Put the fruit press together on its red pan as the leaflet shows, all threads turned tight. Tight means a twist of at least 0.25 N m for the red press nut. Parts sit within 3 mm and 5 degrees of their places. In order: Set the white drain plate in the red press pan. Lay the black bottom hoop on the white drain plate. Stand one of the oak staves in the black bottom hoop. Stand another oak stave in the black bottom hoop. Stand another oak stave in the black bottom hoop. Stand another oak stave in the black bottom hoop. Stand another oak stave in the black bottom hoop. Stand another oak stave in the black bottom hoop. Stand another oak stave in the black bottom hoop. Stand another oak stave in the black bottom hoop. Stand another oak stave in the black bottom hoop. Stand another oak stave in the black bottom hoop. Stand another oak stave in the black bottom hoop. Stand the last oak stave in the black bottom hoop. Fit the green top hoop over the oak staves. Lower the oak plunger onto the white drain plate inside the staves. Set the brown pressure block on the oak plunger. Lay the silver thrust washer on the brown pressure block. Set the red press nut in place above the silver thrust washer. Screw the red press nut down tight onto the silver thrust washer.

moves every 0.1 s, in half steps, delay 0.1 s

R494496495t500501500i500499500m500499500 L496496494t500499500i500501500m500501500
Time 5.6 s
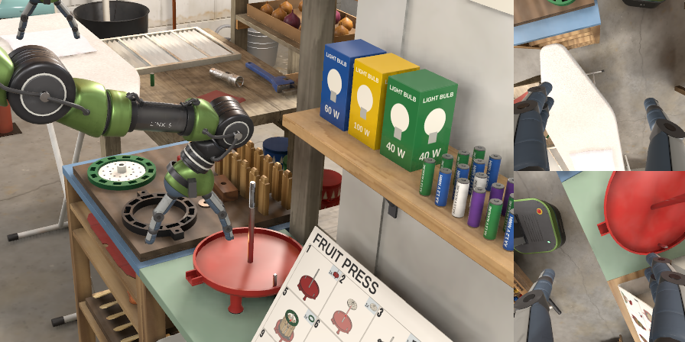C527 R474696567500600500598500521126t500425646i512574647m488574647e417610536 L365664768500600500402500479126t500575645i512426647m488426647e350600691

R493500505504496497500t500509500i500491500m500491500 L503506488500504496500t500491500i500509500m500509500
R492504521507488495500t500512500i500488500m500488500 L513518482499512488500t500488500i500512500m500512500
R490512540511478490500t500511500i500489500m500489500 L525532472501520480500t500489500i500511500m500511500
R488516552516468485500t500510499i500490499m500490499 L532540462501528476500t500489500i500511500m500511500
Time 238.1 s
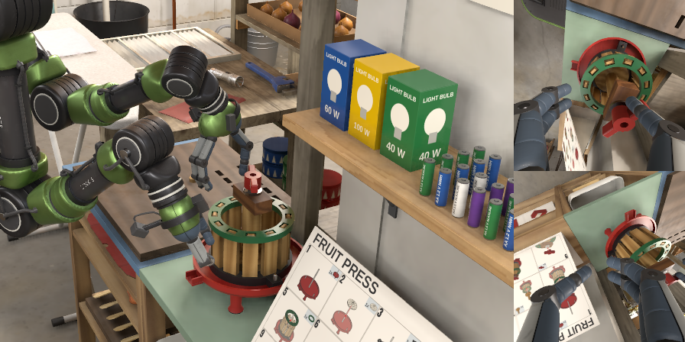C527 R483684536533585540470469590022t500480645i512519647m488519646e399681567 L493680598508599489578500563078t500547645i512452647m488452646e405656634

L574498452
L548498426t500502500
L509498411t500502500
L472498412
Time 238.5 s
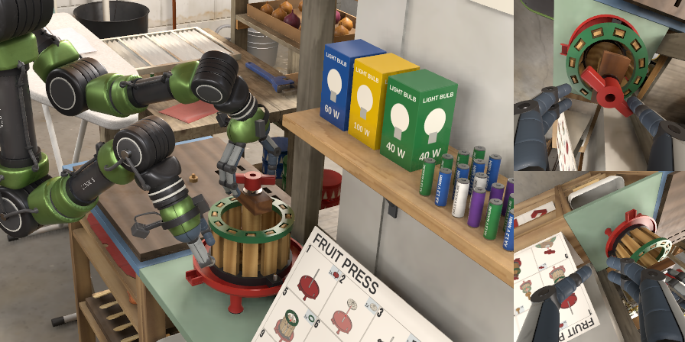C527 R483685536533585540470469590022t500480645i512519647m488519646e399681567 L503680588508599490577500563081t500550645i512452647m488452646e413645627

L435498434t500500501
L413500461
L407500503t500498501
L414500538t500497500
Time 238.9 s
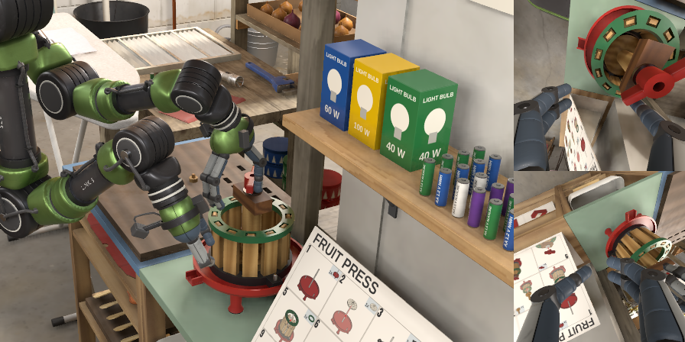C527 R483685536533585540470469590022t500480645i512519647m488519646e399681567 L492680579509599489578500563082t500552646i512452647m488452646e406650624

L440500570t500497500
L469500588t500497500
L510500591
L546500579
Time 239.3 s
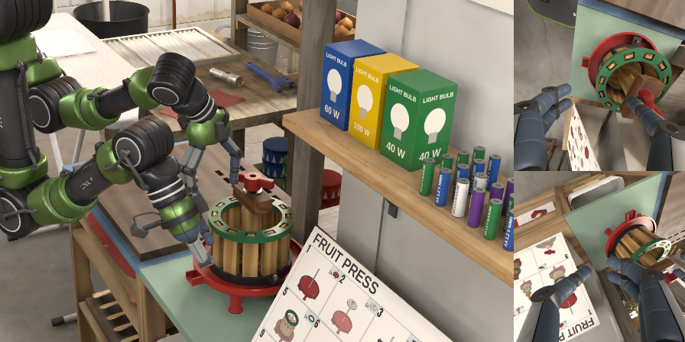C527 R483684536533585540470469590022t500480645i512519647m488519646e399681567 L485680592509599489578500563078t500547646i512452647m488452646e400659632

L574500548
L588500516t500502499
L584500474
L567498441t500503499
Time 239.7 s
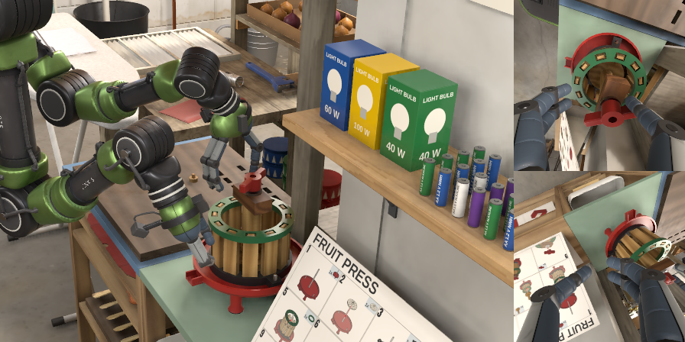C527 R483685536533585540470469590022t500480645i512519647m488519646e399681567 L499680597508599489577500563078t500547645i512452647m488452646e409652632

L532498417
L497498409t500502500
L457498420
L428498440
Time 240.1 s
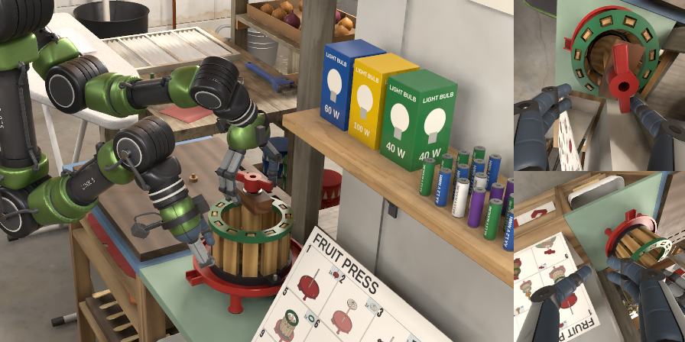C527 R483685536533585540470469590022t500480645i512519647m488519646e399681567 L501680583508599490577500563082t500551645i512452647m488452646e412644624

L410500477t500498501
L406500513
L423500553t500497501
L446500578
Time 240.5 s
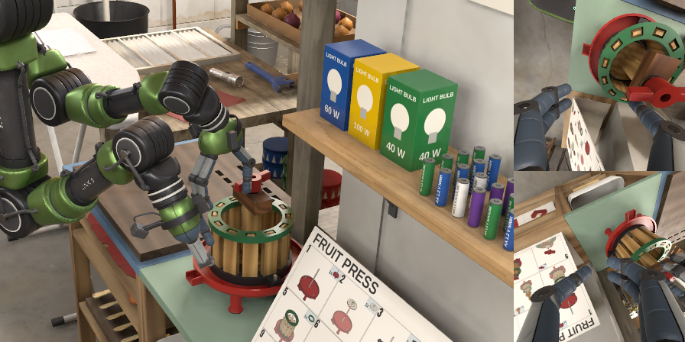C527 R483684536533585540470469590022t500480645i512519647m488519646e399681567 L487681582509599489578500563081t500550646i512452647m488452646e403654626

L486500592t500498500
L523502589
L560500568
L582500539
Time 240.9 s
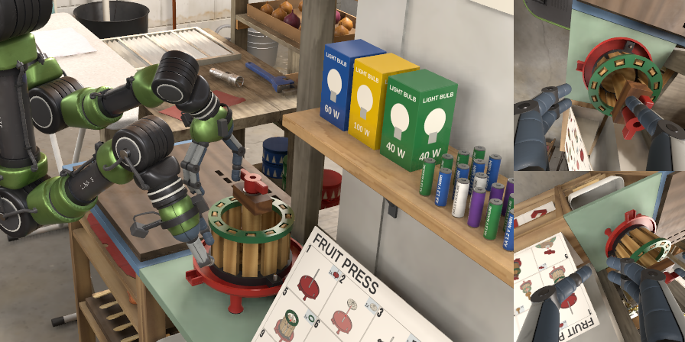C527 R483684536533585540470469590022t500480645i512519647m488519646e399681567 L488681596509599489578500563078t500547646i512452647m488452646e402659634

L588498497t500502499
L579498464
L551498441t500503500
L524498434t500502500
